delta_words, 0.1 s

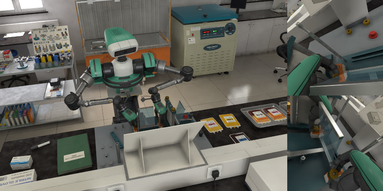R -113 1105 1407, 7 99 10, 82 1 -58, 22, tips 14 29 124, 24 66 125, 6 66 124, -10 40 64, -22 40 57. L 67 1104 1445, -5 100 8, -57 -9 82, 22, tips 16 -29 124, 23 -66 125, 6 -66 125, -10 -41 63, -21 -39 57. Base. Camera 1187, -2 52 85, 100 4 0

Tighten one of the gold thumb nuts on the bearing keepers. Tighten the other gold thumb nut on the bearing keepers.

R right 1 cw 30 close 16t502512497i499494499m500495499r500500497l501500499 L right 1 cw 30 close 16t500486496i500505499m500505498r500500497l501499498 B500500500
